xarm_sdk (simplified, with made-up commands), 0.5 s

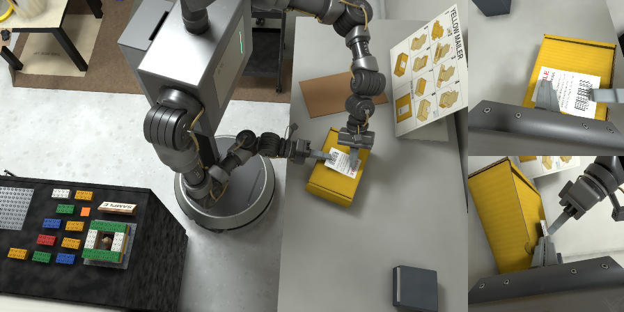R 474 -16 891, 98 17 -13, 13 -1 99, 0. L 564 -12 895, 22 -57 -79, -97 -1 -26, 0. Base. Camera 441 -595 2101, -21 36 -91, 93 36 -7
right.set_servo_cartesian([473.7, -16.3, 890.6, 97.4, -1.9, 99.8])
right.set_gripper_position(2)
left.set_servo_cartesian([564.2, -12.0, 894.9, -162.0, -33.8, -99.7])
left.set_gripper_position(0)
base.move(0.0, 0.0, 0.0)

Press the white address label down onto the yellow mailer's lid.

right.set_servo_cartesian([473.9, -16.4, 894.7, 97.4, -1.8, 99.9])
right.set_gripper_position(95)
left.set_servo_cartesian([564.3, -11.7, 887.8, -161.9, -33.8, -99.7])
